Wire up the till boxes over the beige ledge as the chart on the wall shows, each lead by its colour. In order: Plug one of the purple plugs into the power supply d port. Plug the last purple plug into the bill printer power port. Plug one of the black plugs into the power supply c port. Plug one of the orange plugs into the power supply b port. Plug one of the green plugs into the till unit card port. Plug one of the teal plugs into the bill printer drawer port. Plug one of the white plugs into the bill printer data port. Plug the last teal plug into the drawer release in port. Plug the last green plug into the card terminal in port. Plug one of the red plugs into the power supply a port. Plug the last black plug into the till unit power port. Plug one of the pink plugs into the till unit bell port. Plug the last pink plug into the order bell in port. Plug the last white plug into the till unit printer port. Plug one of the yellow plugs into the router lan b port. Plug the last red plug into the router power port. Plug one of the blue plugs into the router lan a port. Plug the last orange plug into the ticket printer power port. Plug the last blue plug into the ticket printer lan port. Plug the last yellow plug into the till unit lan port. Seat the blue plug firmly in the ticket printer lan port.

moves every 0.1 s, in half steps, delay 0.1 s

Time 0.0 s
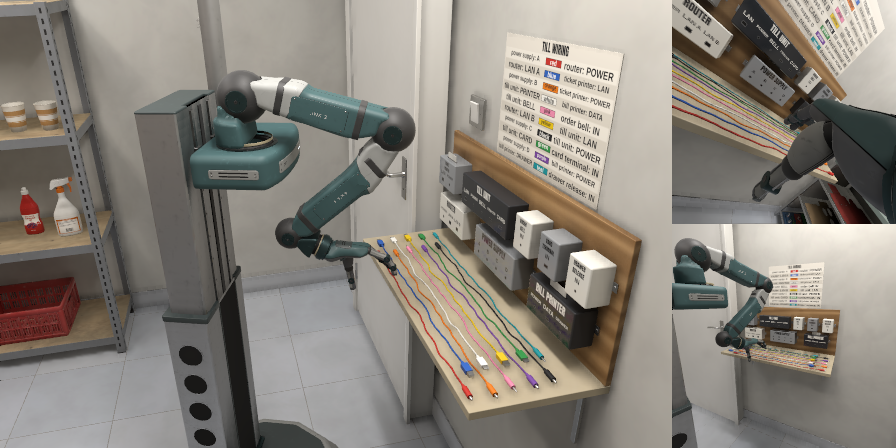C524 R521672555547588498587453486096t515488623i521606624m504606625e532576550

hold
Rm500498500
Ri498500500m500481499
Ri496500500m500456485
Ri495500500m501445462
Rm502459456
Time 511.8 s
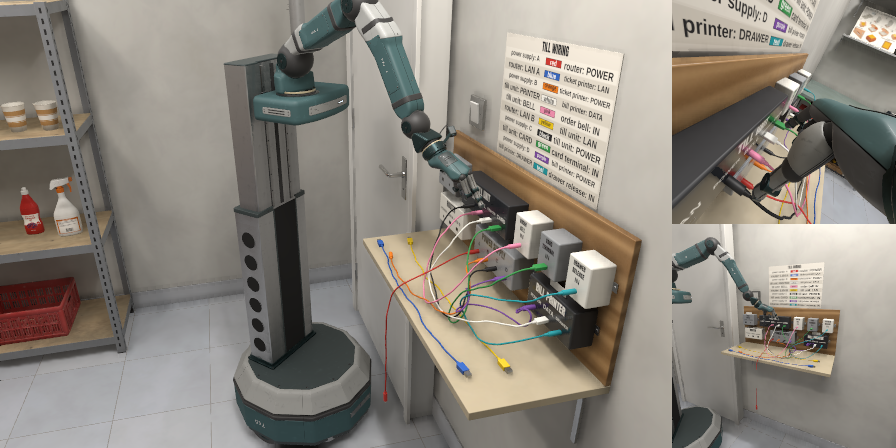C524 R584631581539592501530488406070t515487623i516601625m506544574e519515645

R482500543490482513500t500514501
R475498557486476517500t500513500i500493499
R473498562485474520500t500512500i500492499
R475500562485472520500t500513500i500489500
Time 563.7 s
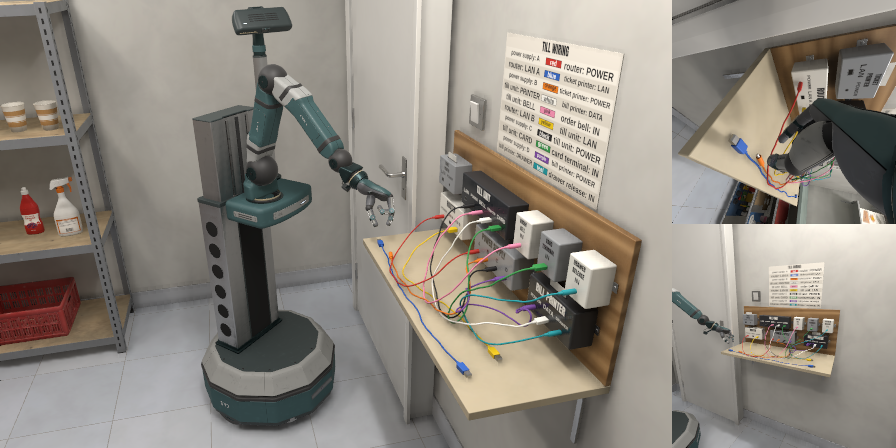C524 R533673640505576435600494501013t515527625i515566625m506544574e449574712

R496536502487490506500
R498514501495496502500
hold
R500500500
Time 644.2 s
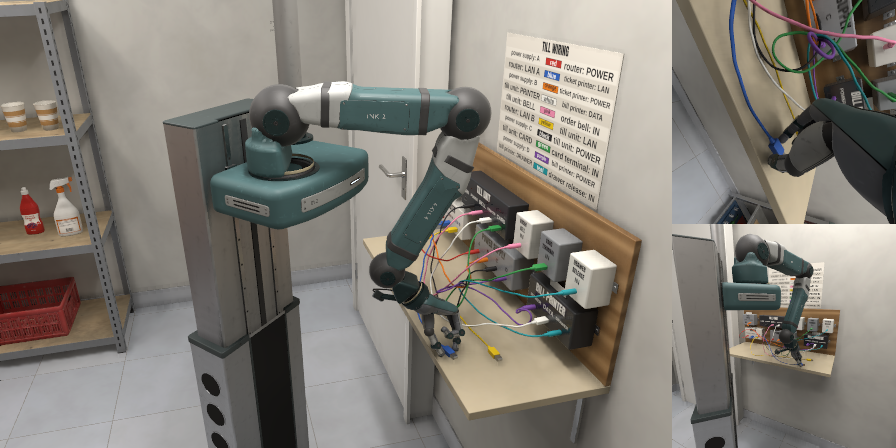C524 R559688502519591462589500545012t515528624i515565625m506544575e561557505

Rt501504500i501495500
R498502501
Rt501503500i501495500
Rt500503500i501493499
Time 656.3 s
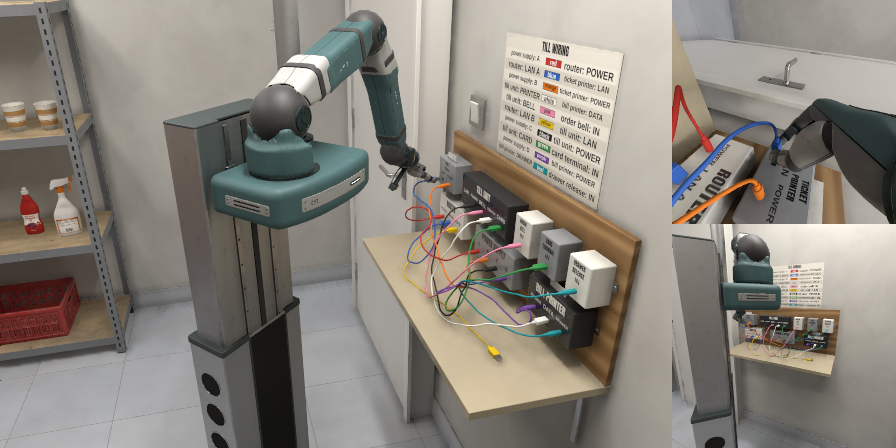C524 R571641648578559521476497597004t516534624i516560626m507545562e518528577

hold
R502500499m500500501
hold
hold
R501498502493498499500
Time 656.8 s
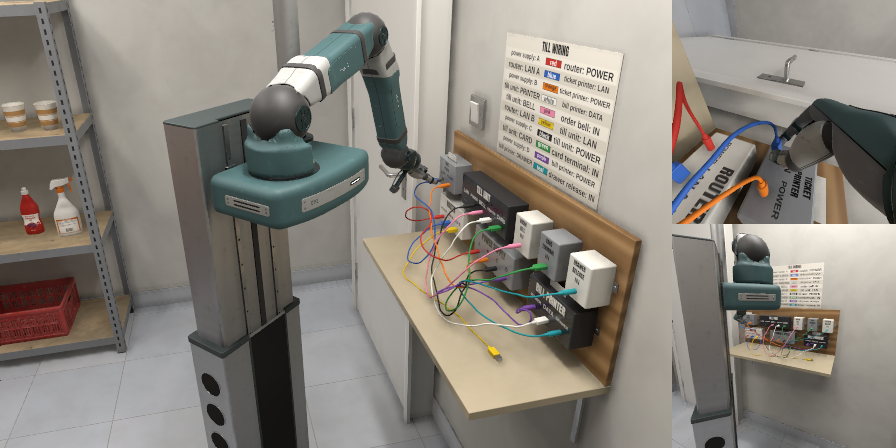C524 R571641647578559521476497597004t516534624i516560626m507545563e519528577

R503498503485496500500
R503498503487496499500
R504498500
R506500499498500501500
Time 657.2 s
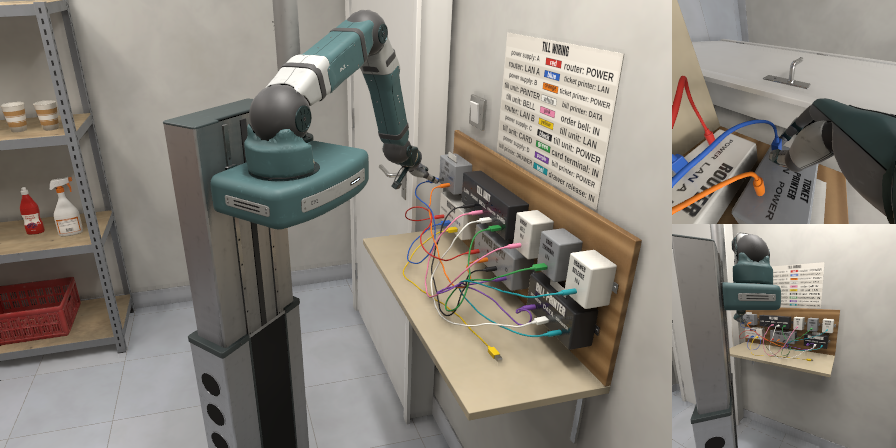C524 R572641648578560519474505596004t516534624i516560626m507545563e519527576

R507500501
R505500502
R504498500500500500500
R506496499
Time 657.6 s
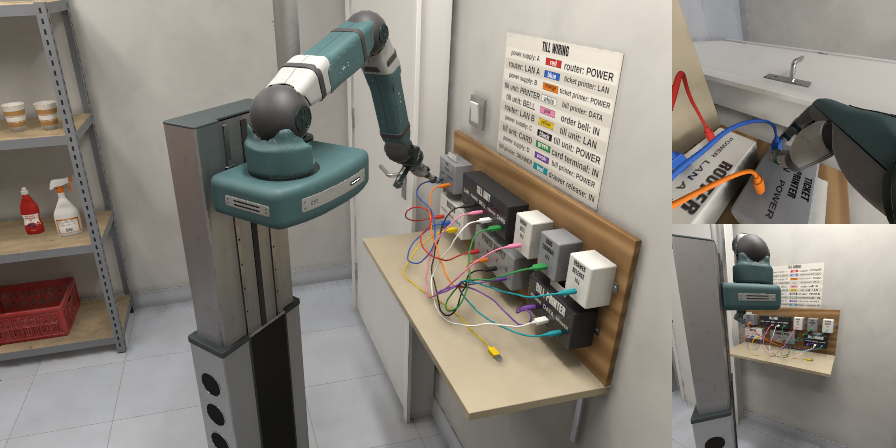C524 R573641648578560518474505596004t516534624i516560626m507545563e519527576

R507498501t500509497i501491497
R507500501500500500500t500510497i502490497
Rt500512496i502488496
Rt500513496i502487496
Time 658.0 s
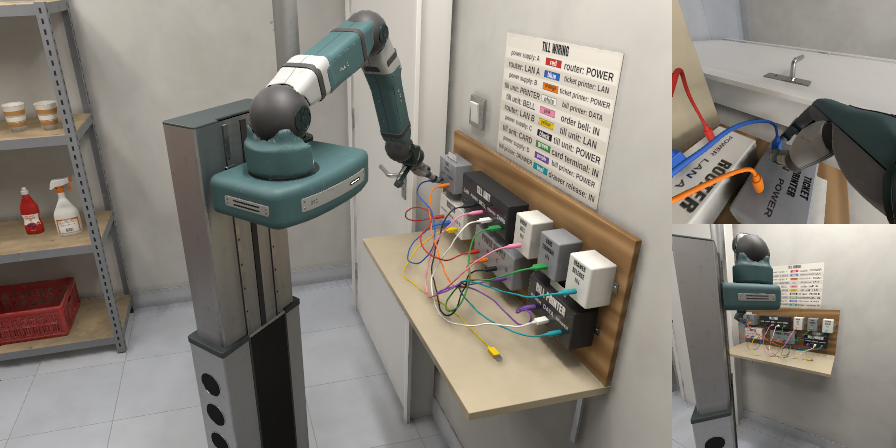C524 R574641648578560517474505596003t516534624i516560626m507545563e519527576

Rt500514495i502485495
Rt500519493i503480492
R506498499505506507500t502531486i506469485m500500501
R507498501509510511500t504537481i508463479
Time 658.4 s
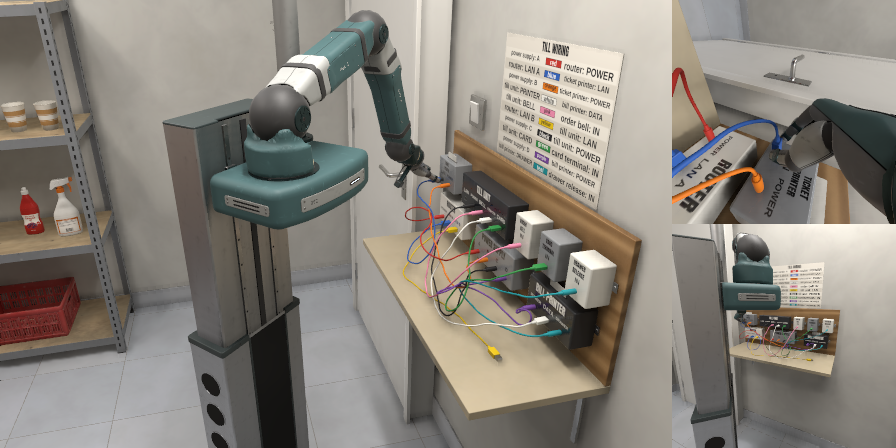C524 R574641648578561517475505597003t516535624i516560626m507545563e519527576

R509498500508508508500m499500500
R511500500i508463479m500500499
R513502501
R513502501
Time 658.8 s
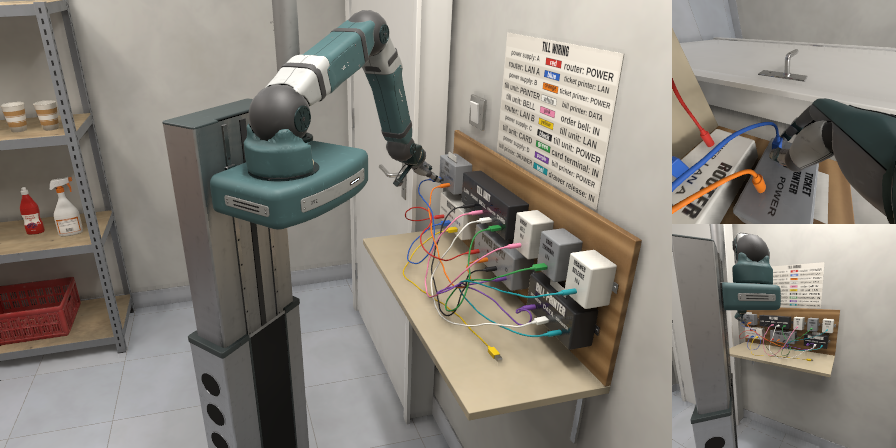C524 R575640648576563517479500598001t516536624i516560626m507545563e520527576

R513502501
R514502502500502500500
hold
R513500501
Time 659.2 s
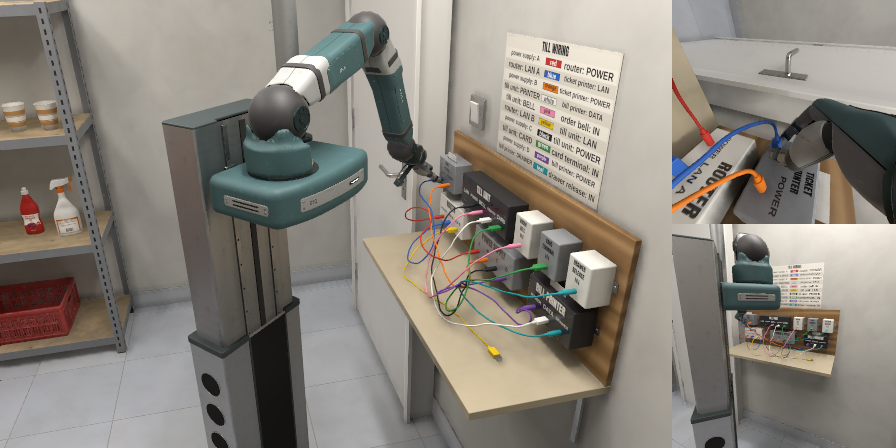C524 R575641649575564516479500598001t517536624i516560626m507545563e520528576

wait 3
Rt502535481i508462478
R513502501
R516502502
R521502502
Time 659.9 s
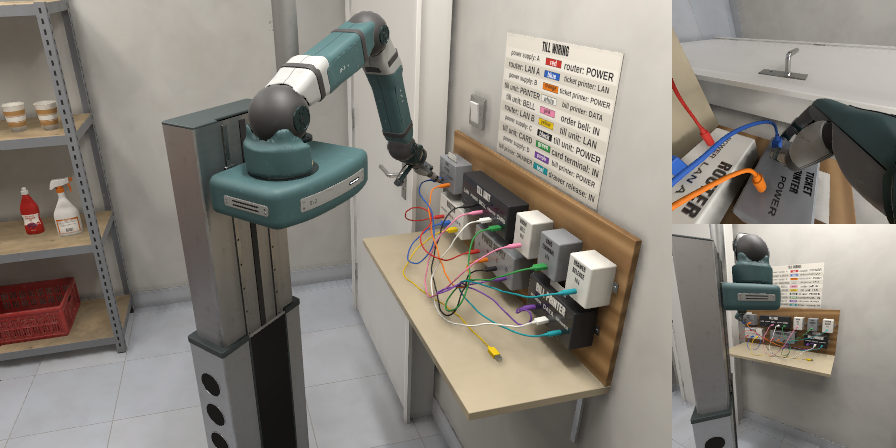C524 R575641649576564516479500598001t517536623i516560626m507545563e520528576

R522504501
hold
hold
R516502502
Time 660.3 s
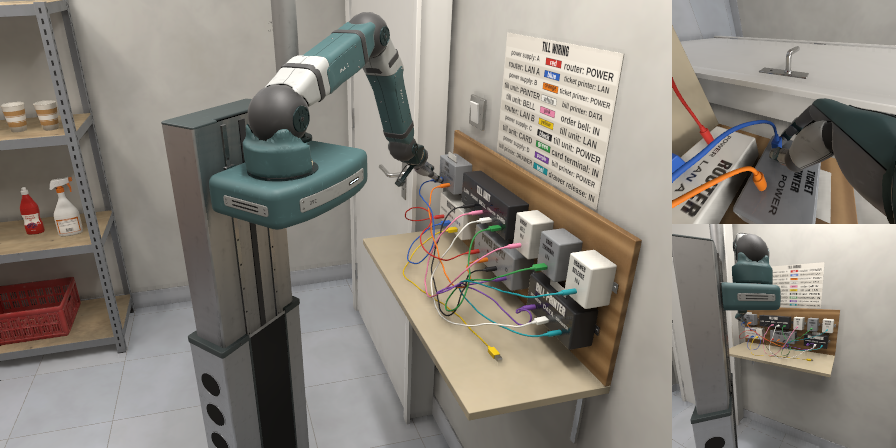C524 R576641649576563516479500598001t517536623i516560626m507545563e520528575

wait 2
R506500499500500500500
R497500497
R497500497
R497500499500500500500t505536481
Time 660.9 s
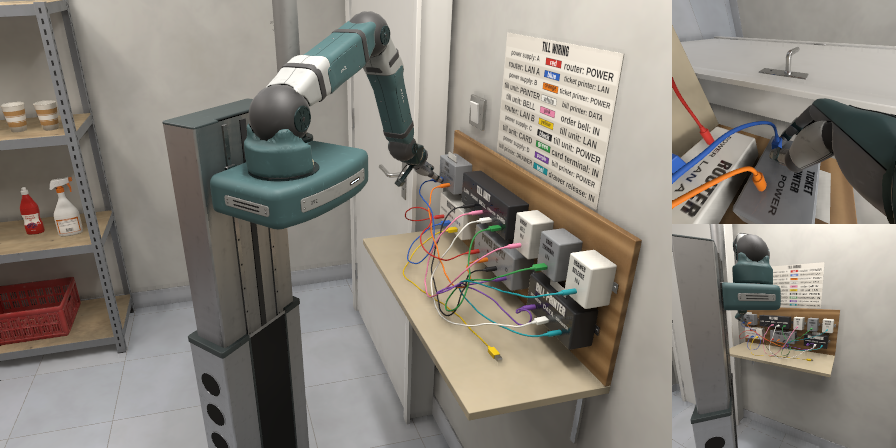C524 R576641649576563516479500598001t516536624i516560626m507545563e520528575

Rt504533484i507465481
Rt505536481i508463478
R500500500 B500500500
hold
Ri508463479
hold
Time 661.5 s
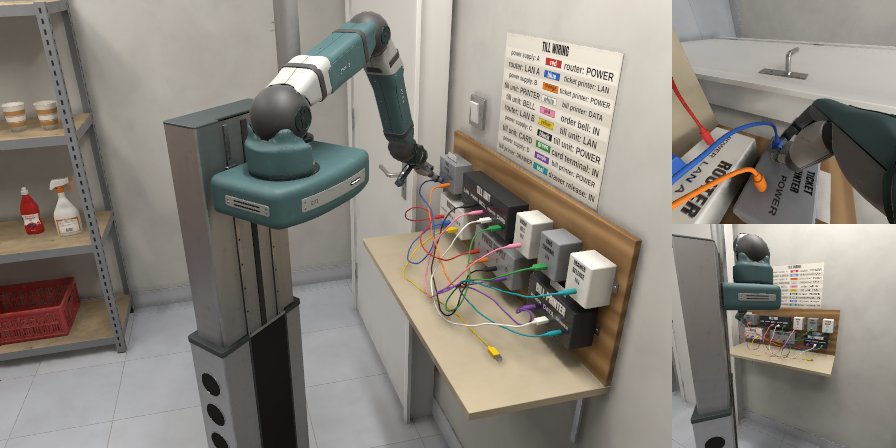C524 R576641649576563516479500598002t516535624i516559626m507545563e520528576

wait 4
Rt505535482i508465480
Rt502518494i503482493
Rt500499500i500501500
Rt500498500i500502500
R500500500t500496500i499504500
Rt500493500i500506500m500499503
Rt500493500i500506500m500500504
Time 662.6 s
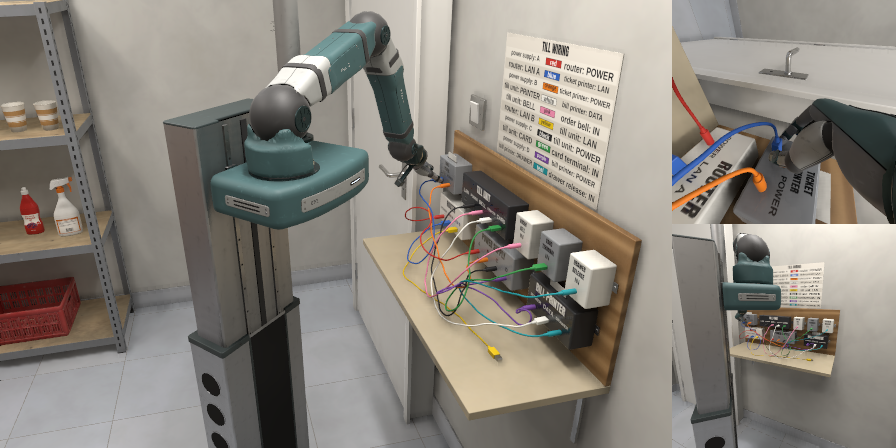C524 R576641649576563516479500598006t515532624i515562626m507545563e520528576

Rt500496500i500503500m500497506
Rt500499500m499499506
Rt500501500m499500504
Rm500501504
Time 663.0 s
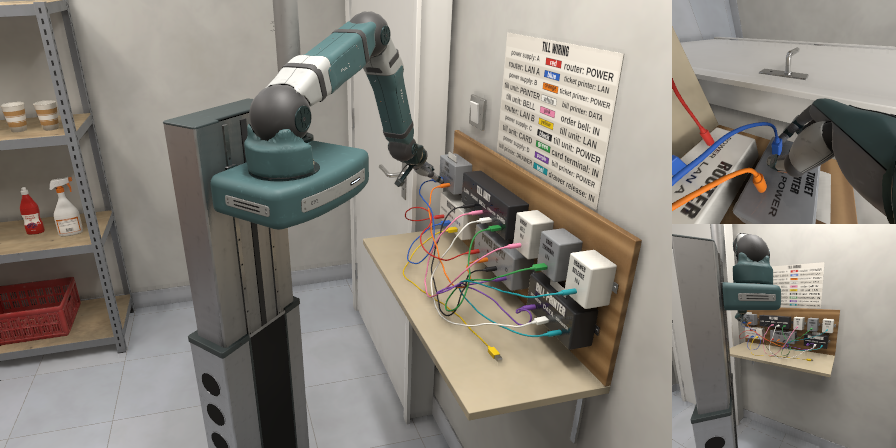C524 R576641649576564516479500598014t515526624i515567626m507542569e520528576

R489490496500498500500m500501503
R470476491
R461472476501502508500m500500502
R464474453505510517500
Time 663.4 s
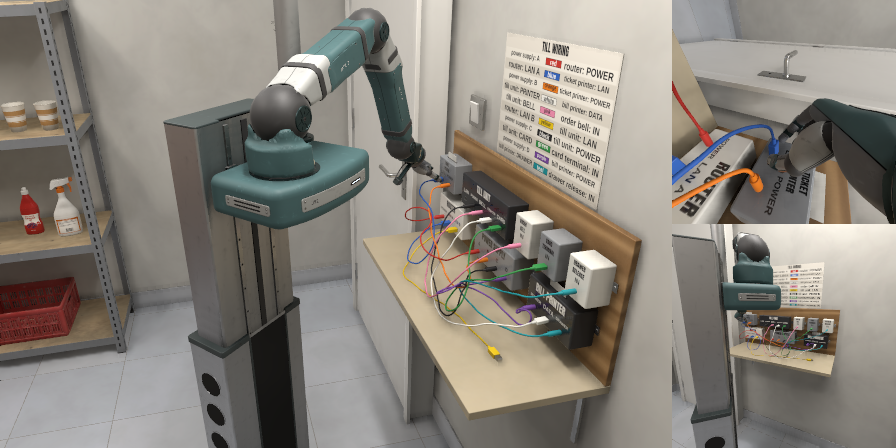C524 R573639648575564517478500598013t515527624i515567626m506544573e519525575

R468480429506518524500
R471484410507522525500
R470488402507524525500
R471488399507524525500
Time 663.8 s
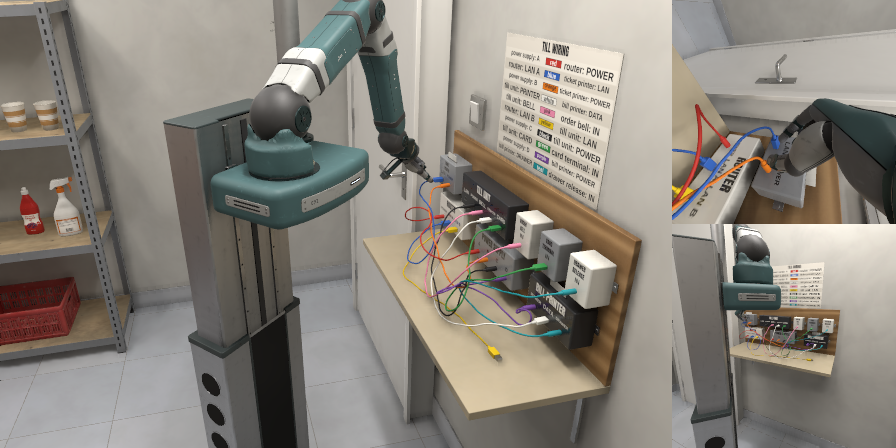C524 R565634634566574512489493599013t515527624i515567626m506543574e517514570

R473488400506526524500
R473488400506526524500
R473488400506528524500
R474490402506530524500
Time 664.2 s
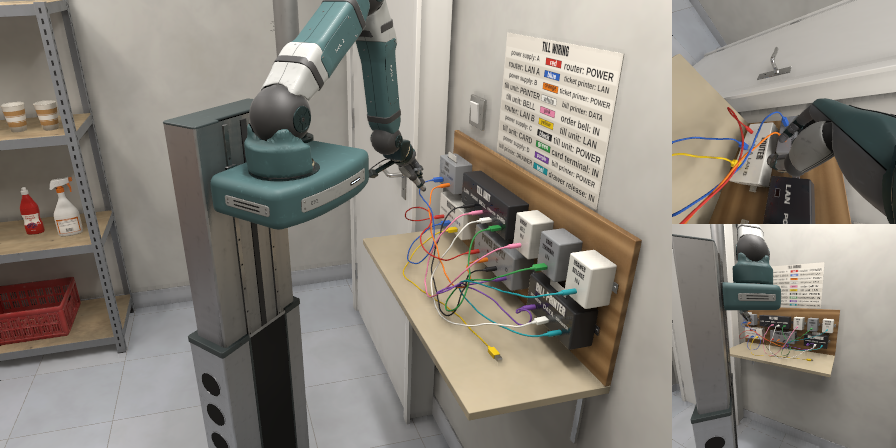C524 R558632613554584505509488599013t515527624i515567626m506543574e516504562

R479490413508528523500
R483492427508528523500
R489496450505522517500
R497498477
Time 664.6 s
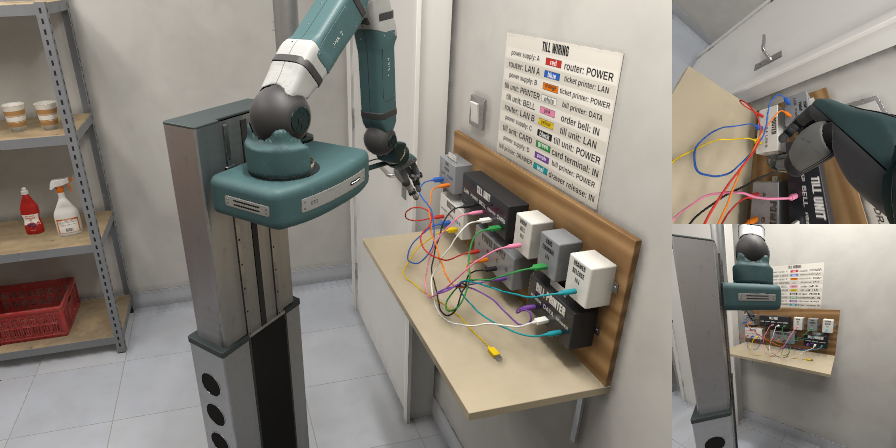C524 R552630594539592501532486594013t515527624i515567626m506543574e516497555

hold
hold
R502500499
hold
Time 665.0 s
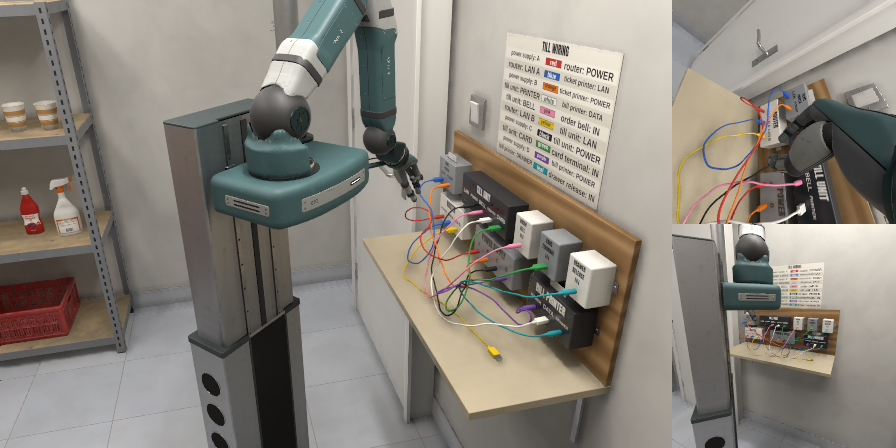C524 R551630591536593500537486592013t515527624i515567626m506543574e516496553

hold
R502500499
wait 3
B500500497
B500500489
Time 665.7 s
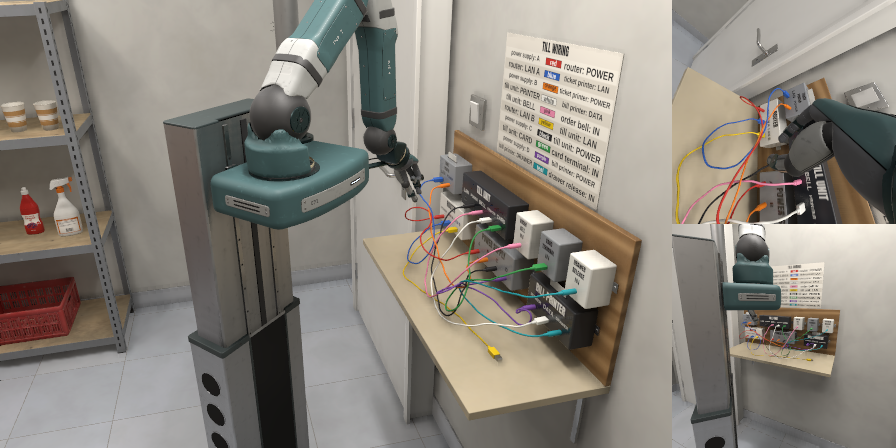C524 R552630591536593500537486592013t515527624i515567626m506543574e517496553

B500500478
R501500497 B500500466
B500500456
B500500447
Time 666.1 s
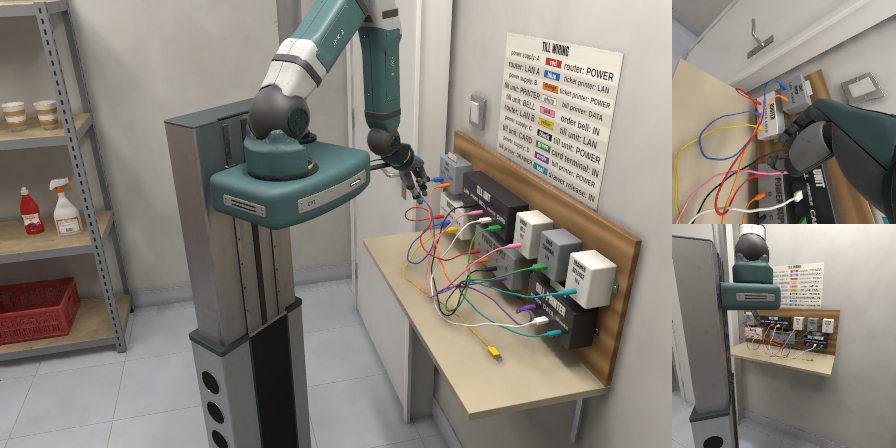C524 R556630586536593498542486590013t515527624i515567626m506543574e519496550

B500500440
B500500433
R501500497 B500500427
B500500424
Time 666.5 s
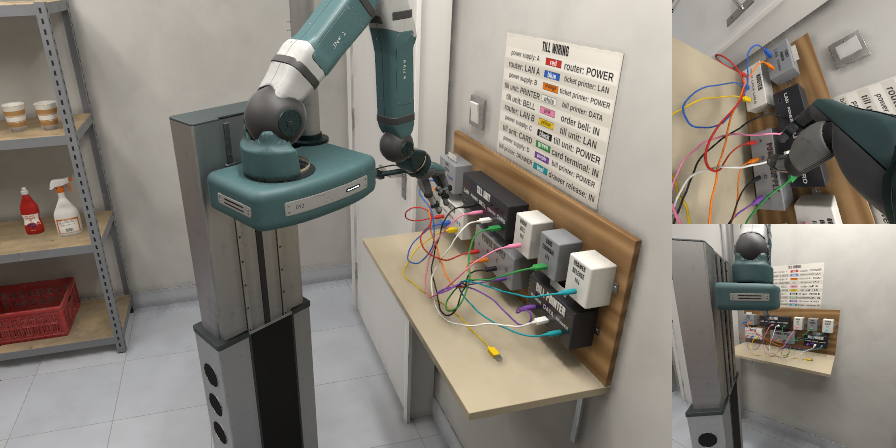C524 R567630568535593491557486581013t515527624i515567626m506543574e524496540

B500500421
B500500421
B500500422
B500500424
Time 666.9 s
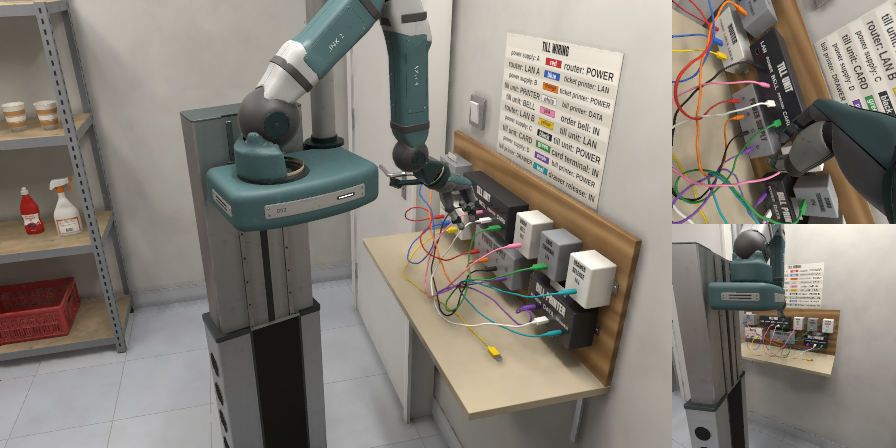C524 R576630542532593483575486565013t515527624i515567626m506543574e527496525

B500500427
B500500433
B500500441
B500500449
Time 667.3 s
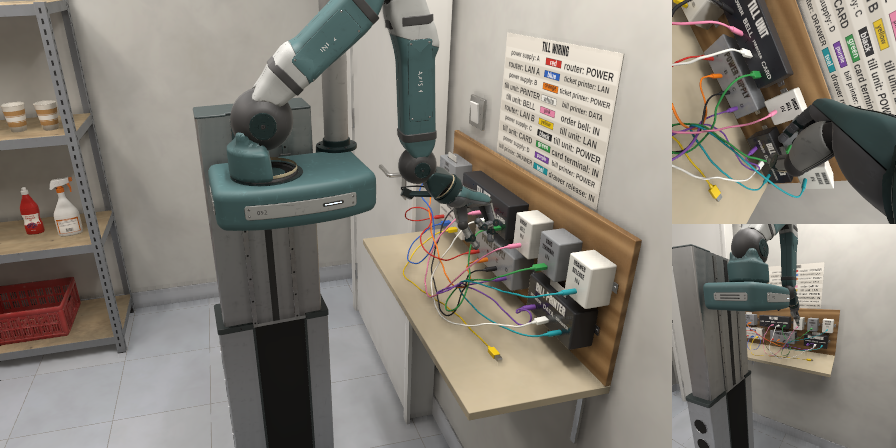C524 R579630517527593477587486547013t515527624i515567626m506543574e527496511

B500500458
R500500500 B500500468
B500500478
R499500503 B500500489
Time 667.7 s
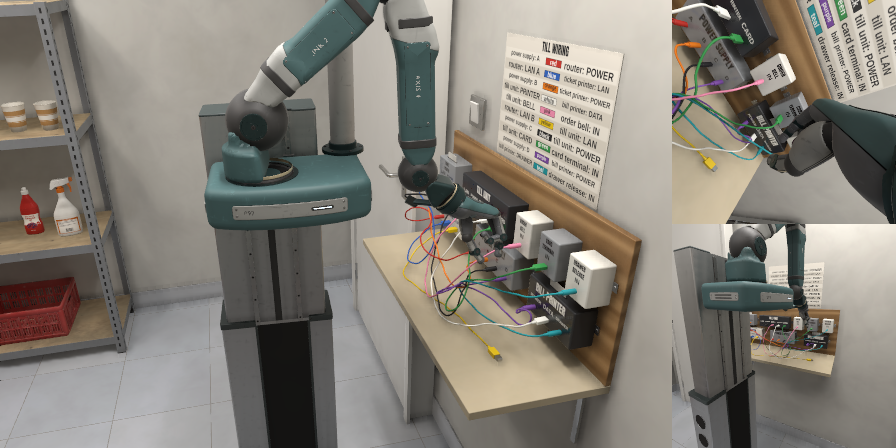C524 R578630502524593474593486535013t515527624i515567626m506543574e526496502

B505500498
B515500501
B528500501
R501500493 B541500500
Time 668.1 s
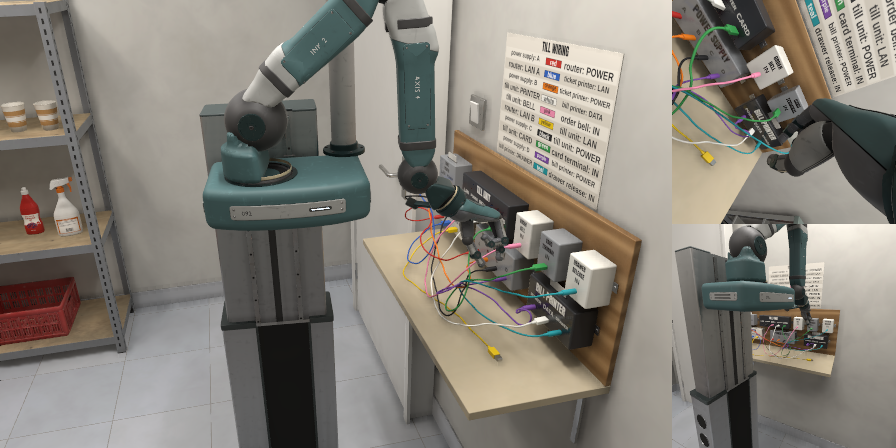C524 R577630499524593473593486534013t515527624i515567626m506543574e526496499

B551500500
B558500500
B562500500
B563500500
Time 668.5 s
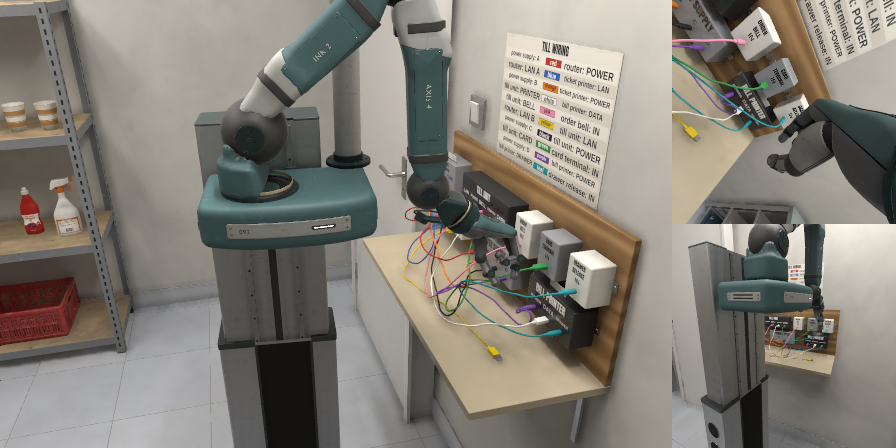C524 R580630477524593473593486534013t515527624i515567626m506543574e528496478

B559500500
B554500500
B545500500
B534500500
